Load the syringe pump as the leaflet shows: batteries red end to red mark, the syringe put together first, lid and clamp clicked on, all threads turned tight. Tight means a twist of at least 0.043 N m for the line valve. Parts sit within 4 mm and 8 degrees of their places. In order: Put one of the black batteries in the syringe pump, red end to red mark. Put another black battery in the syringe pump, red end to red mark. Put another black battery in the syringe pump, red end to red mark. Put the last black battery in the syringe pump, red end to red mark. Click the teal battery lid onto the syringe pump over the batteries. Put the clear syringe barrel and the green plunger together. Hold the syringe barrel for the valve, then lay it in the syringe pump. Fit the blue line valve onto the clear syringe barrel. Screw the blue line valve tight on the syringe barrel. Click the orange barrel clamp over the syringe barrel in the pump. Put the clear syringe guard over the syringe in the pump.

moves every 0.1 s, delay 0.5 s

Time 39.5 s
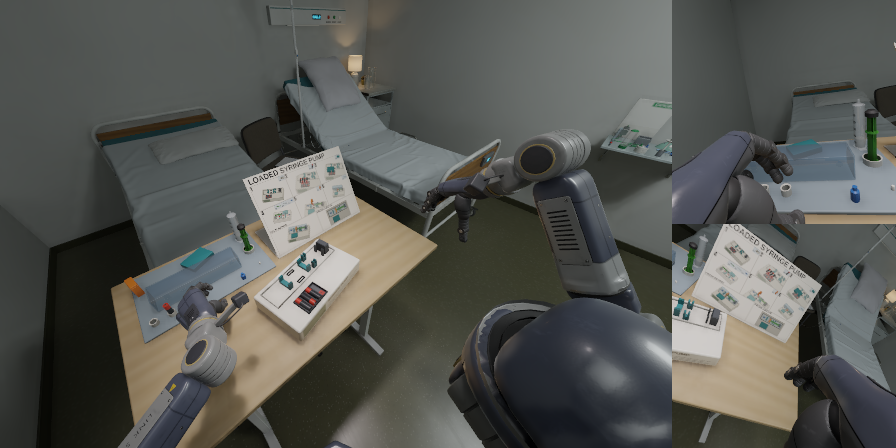C541 R561589354500600500456500590096t515488623i521606624m504606625r487607622l472604602e605591285 L412639335489571569588539474037t515479624i523427625m506428625r490459566l479461560e412630221 E474540

L468502498510478489500e498495520
L468502498511478489500e497494521
L472501498509480490500e496493520
L478501498507484493500
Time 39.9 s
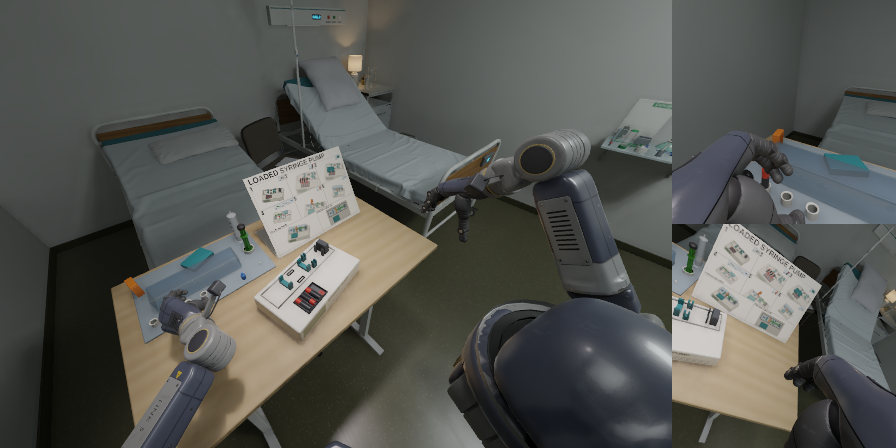C541 R561589354500600500456500590096t515488623i521606624m504606625r487607622l472604602e605592285 L397640334475563574596525511037t515479624i523427625m506428625r490459566l479461560e414630226 E474540

L486500498505490496500
L494500498502496498500
hold
hold
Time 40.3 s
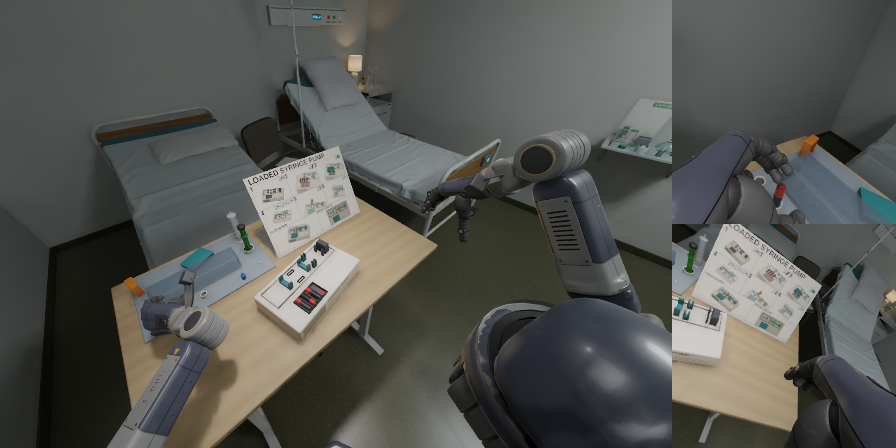C541 R561589354500600500456500590096t515488623i521606624m504606625r487607622l472604602e605592285 L384641334462557573591508541037t515479624i523427625m506428625r490459566l479461560e413628234 E474540

hold
L500511499t500495500i500504500m500505500
L500522498499501500500
L500524498i500505500m500505500
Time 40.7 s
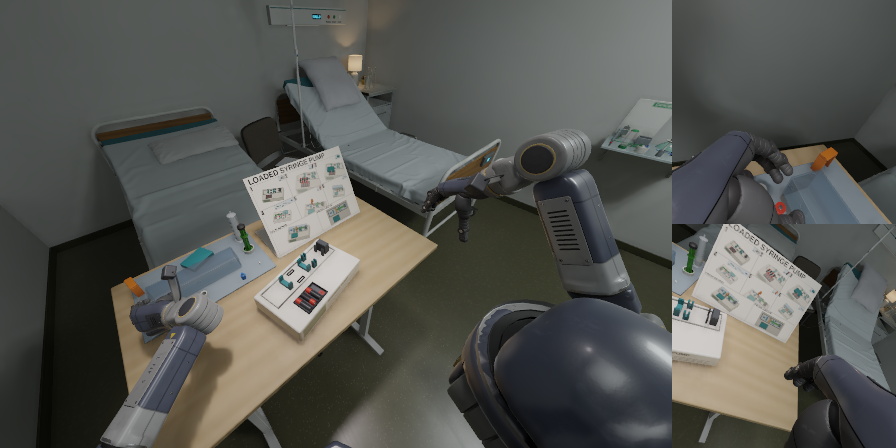C541 R561589354500600500456500590096t515488623i521606624m504606625r487607622l472604602e605591285 L379641334457555571585500552037t515479624i523427625m506428625r490459566l479461560e413627236 E474540

L500519498t500496500i500504500m500505500
L500510499t500496500i500504500m500505500
Lt500496500i500504500m500505500
Lt500496500i500505500m500505500
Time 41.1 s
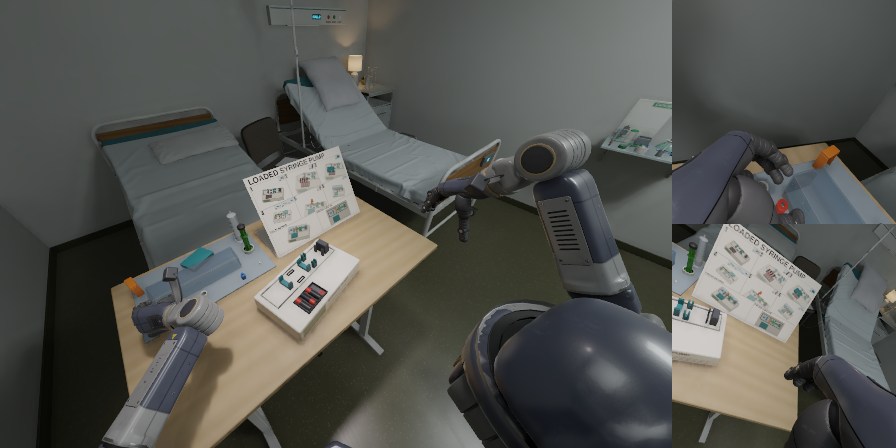C541 R561589354500600500456500590096t515488623i521606624m504606625r487607622l472604602e605591285 L379646334457556571586500552030t515476624i523430625m506431625r490459566l479461560e414628236 E474540

Lt499496500i500505500m500505500
Lt499496500i500505500m500506500
Lt500496500i500505500m500506500
Lt500501500i500505500m500501499
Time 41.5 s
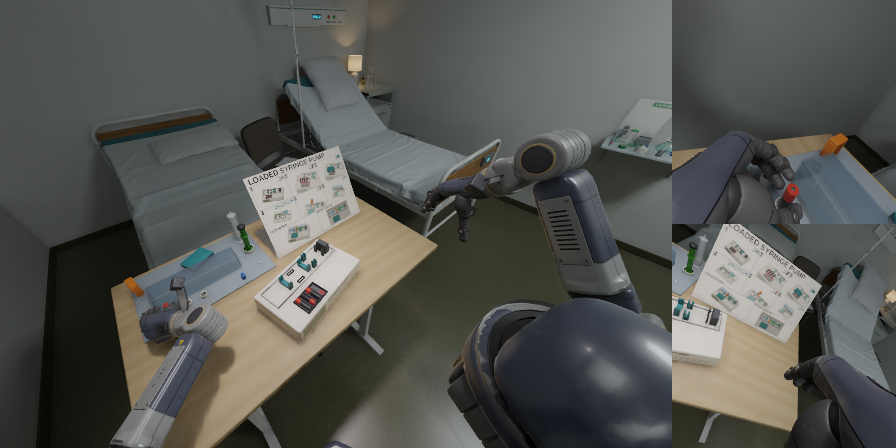C541 R561589354500600500456500590096t515488623i521606624m504606625r487607622l472604602e605591285 L380651333457556571586501552020t516471624i523435625m506437626r490459566l479461560e415628235 E474540

Li500505500
Lt500496499i500501500m500503499
Lt501489498i500502499m500506499r500500499l500500499
Lt501485496i499503498m500507498r500500497l501500497
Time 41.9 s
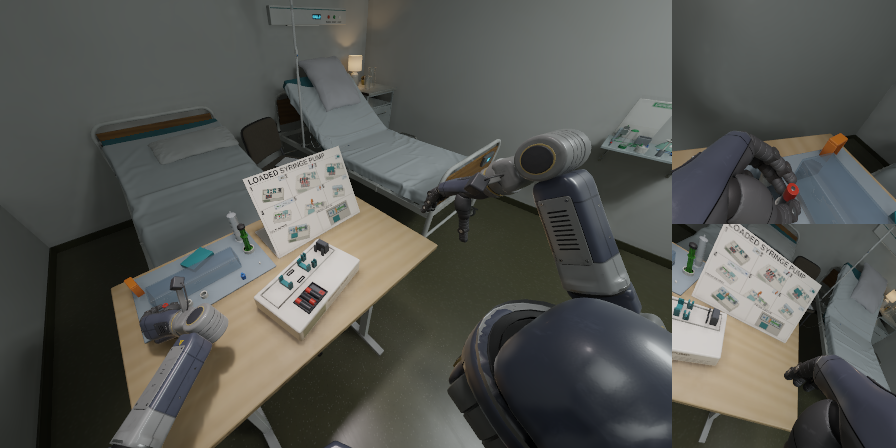C541 R561589354500600500456500590096t515488623i521606624m504606625r487607622l472604602e605591285 L379651334457556571586501552011t515468625i523441625m506443626r490459566l479461560e415628235 E474540

L500498499t501485495i499506497m499508496
L500489499r500500497l501499497
L501478499r500500497l501499497e494496503
L507471499498504502500e493496501
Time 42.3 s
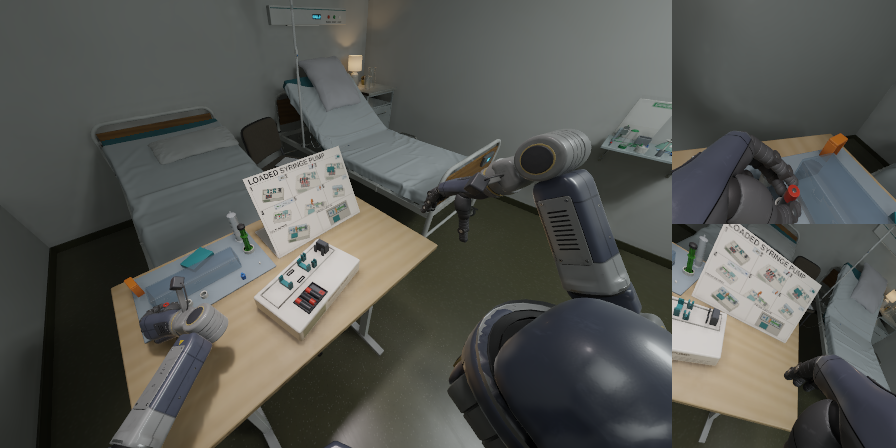C541 R561589354500600500456500590096t515488623i521606624m504606625r487607622l472604602e605591285 L379651333457556571586501552010t515468625i524443626m506444626r490459565l478461559e415628235 E474540

L514468500495509505500t501486496r500500497l500500498e495497499
L523468501492515509500e496499496
L530469502490519511500r500499497l500500498e495499495
L533472502489520512500e494499496
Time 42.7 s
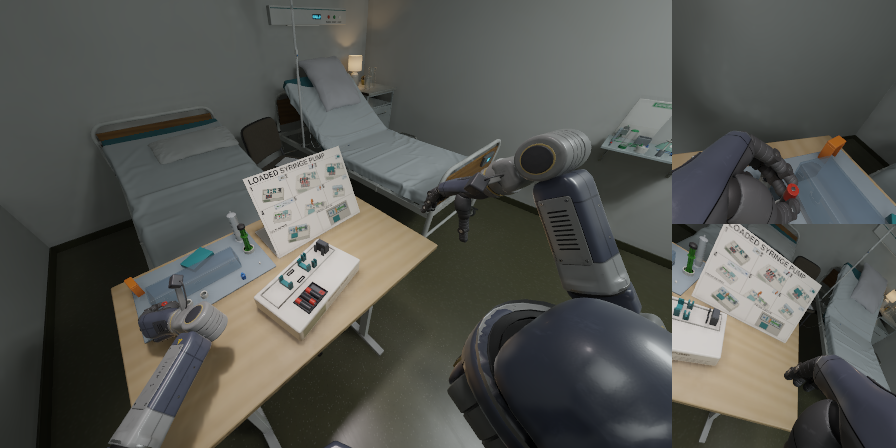C541 R561589354500600500456500590096t515488623i521606624m504606625r487607622l472604602e605591285 L380645334458556571586501551008t515467624i524443625m506444626r490460561l479460555e414628235 E474540

L534474503489521512500e493497498
L534479503489521512500r500499499l500499499e493496498
L533485503489521512500e492496499
L533491503489521512500e492496499
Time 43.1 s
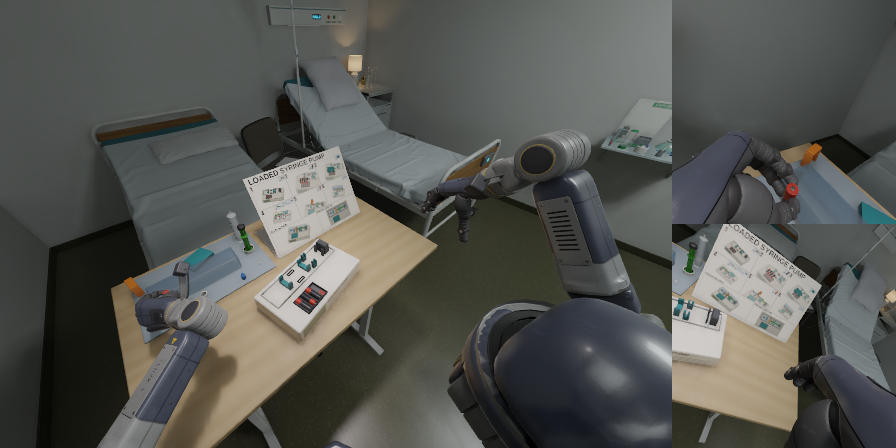C541 R561589354500600500456500590096t515488623i521606624m504606625r487607622l472604602e605592285 L392632335467561572594519528008t515467624i524443625m506444625r490459558l479460553e412627234 E474540

L533495503489521512500t501487496r499499499l500499499e492495500
L533497503489521512500e491493502
L534497503490521512500e489492505
L534498503490521511500e489490509
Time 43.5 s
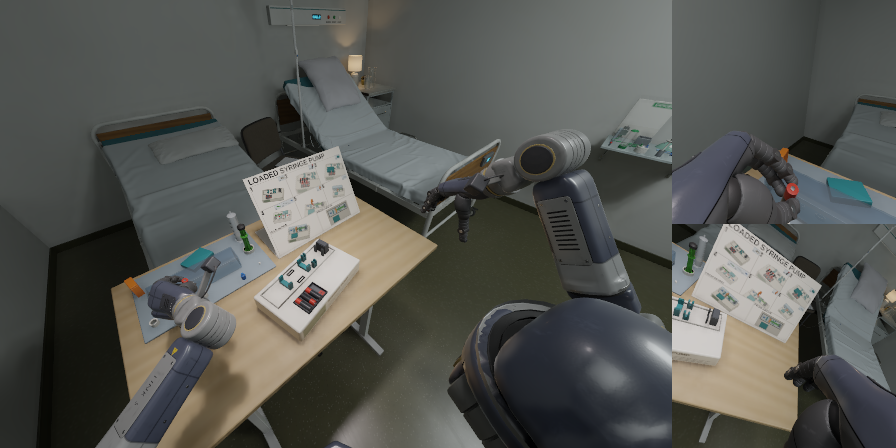C541 R561589354500600500456500590096t515488623i521606624m504606625r487607622l472604602e605591285 L407624337477568570592538493008t515467624i524443625m506444625r490458557l478459552e409626233 E474540

L534498503489521511500e489487512
L534498503489521512500e490485516
L535498503489521512500e490483519
L535497504489521512500
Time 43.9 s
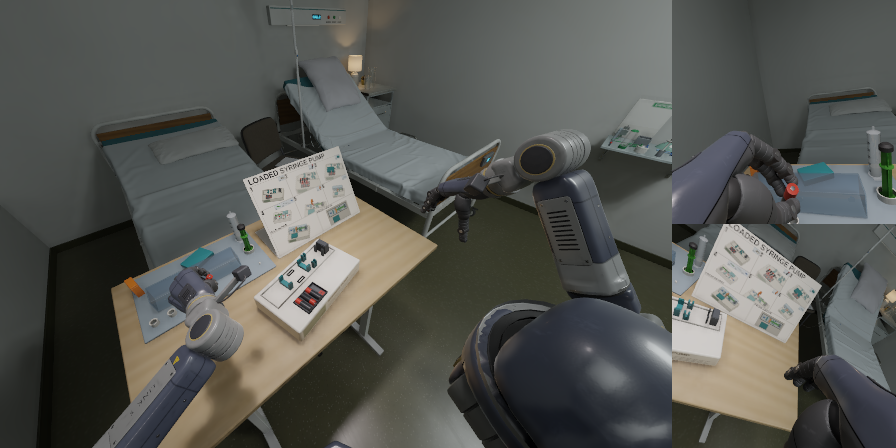C541 R561589354500600500456500590096t515488623i521606624m504606625r487607622l472604602e605592285 L420623338484575565579549463008t515467624i524443625m506444625r489457556l478458551e405623234 E474540

L534497504489520512500
L534498503489520511500
L534498503489521511500e496476527
L535498503489521512500e498473529
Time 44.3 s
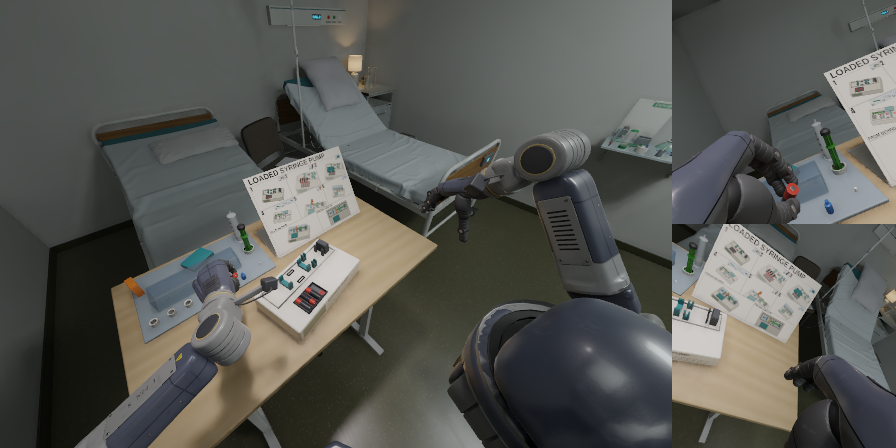C541 R561589354500600500456500590096t515488623i521606624m504606625r487607622l472604602e605591285 L436623340489583555553552433008t515467624i524443625m506444625r489457556l478458551e400617241 E474540

L535499503489521512500e503474529
L535502504489521511500e507476528
L535507503489521511500e510477527
L535512503489521512500
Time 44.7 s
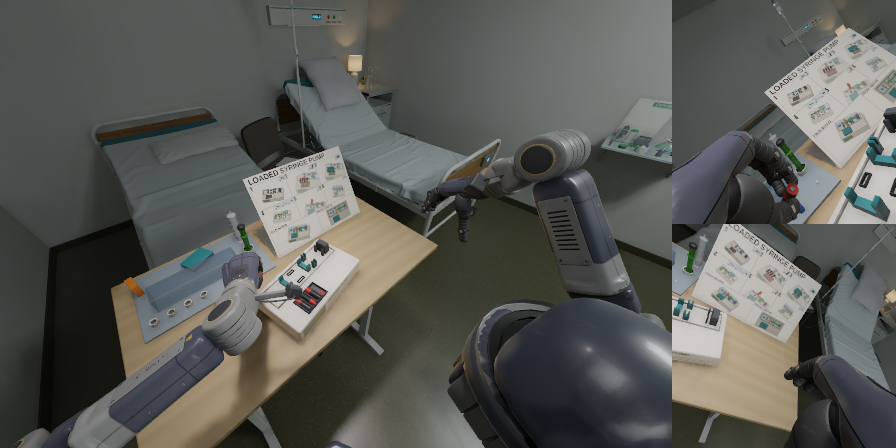C541 R561589354500600500456500590096t515488623i521606624m504606625r487607622l472604602e605591285 L451623341489589544520545413008t515467624i524443625m506444625r489457556l478458551e398608252 E474540

L535517503489520512500
L535520503489520511500
L534521503489520511500
L528517502492517509500e522487518
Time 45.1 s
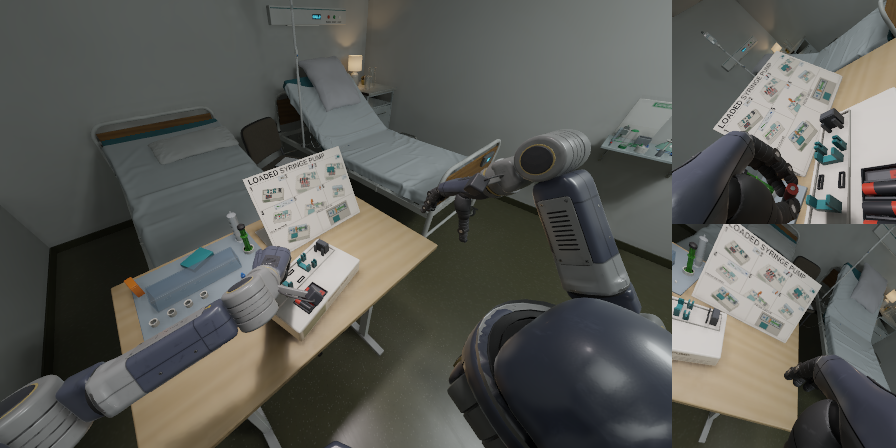C541 R561589354500600500456500590096t515488623i521606624m504606625r487607622l472604602e605591285 L467624343484593532484529406008t515467624i524443625m506444625r489457556l478458551e401597264 E474540

L520512501494512506500
L509506500497506503500i498506498m500508496
L502502498
hold
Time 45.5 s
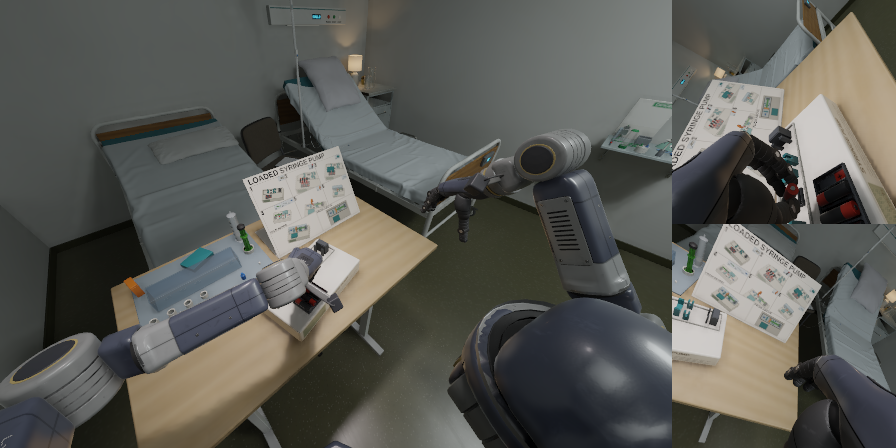C541 R561589353500600500456500590096t515488623i521606624m504606625r487607622l472604602e605591285 L483634345474594521449505414008t515467624i524443625m506444625r489457556l478458551e411590275 E474540

hold
hold
hold
L501505498502501501500
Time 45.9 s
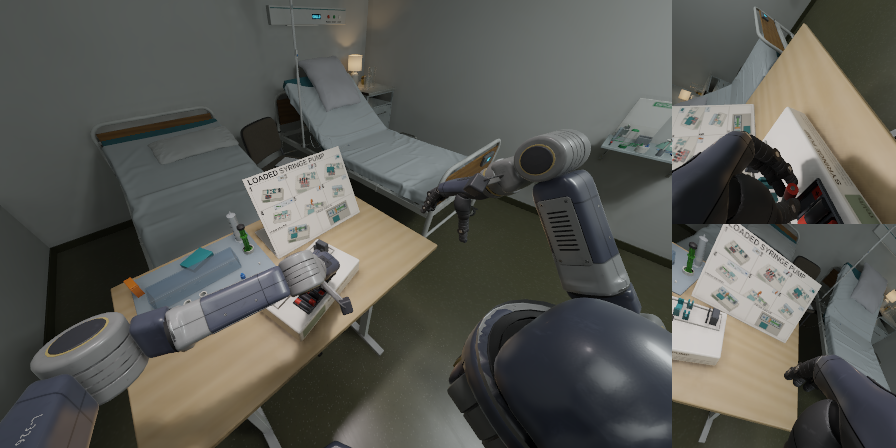C541 R561589353500600500456500590096t515488623i521606624m504606625r487607622l472604602e604592285 L487637345472594519442499418008t515467624i523443625m506445625r489457556l478458551e416588278 E474540

L503511497503502502500
L502512497
L500509499
L497506500
L496502501
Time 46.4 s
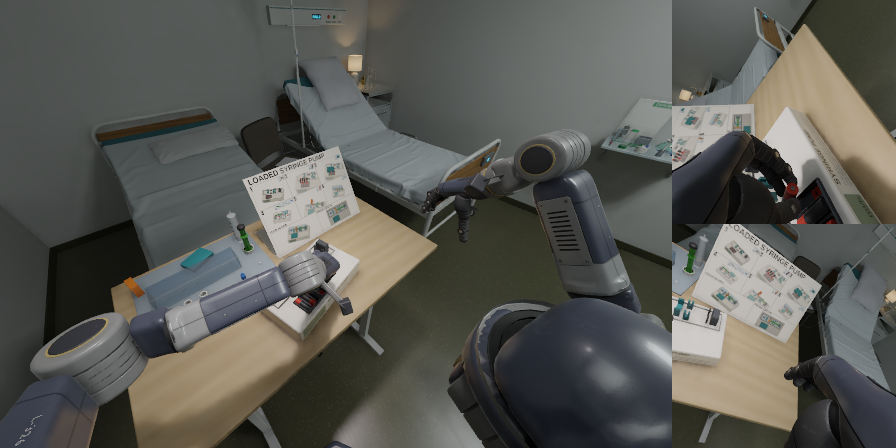C541 R561589353500600500456500590096t515488623i521606624m504606625r487607622l472604602e604592285 L487638345471594520442500419008t516467624i523443625m506445625r489457556l478458551e416589278 E474540

hold
hold
hold
Lt500494498i499503499m500504498
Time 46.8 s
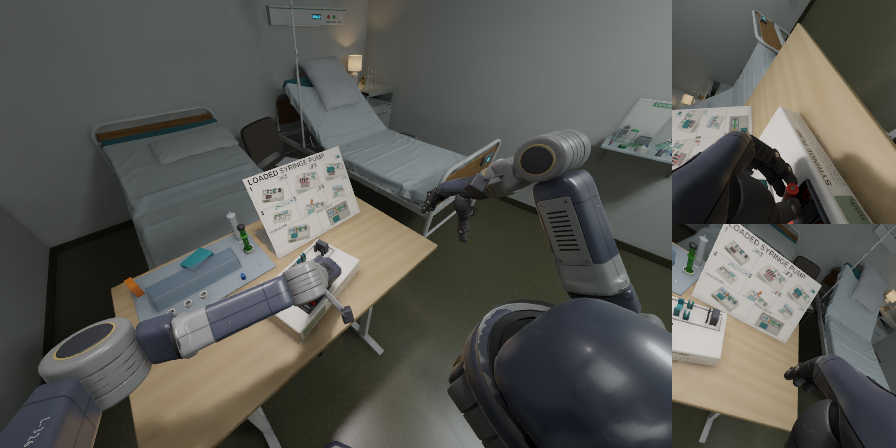C541 R561589353500600500456500590096t515488623i521606624m504606625r487607622l472604602e604592285 L488642345471593522441501419008t516467624i523443625m506445625r489457556l478458551e416591277 E474540

Lt500501500i500501500m500501500
Lt500502500i500499500m500499500
Lt500503500i500497500m500497500
Lt500504500i500496499m500496499
Lt500509500i500492499m500490499r500501502l500501501
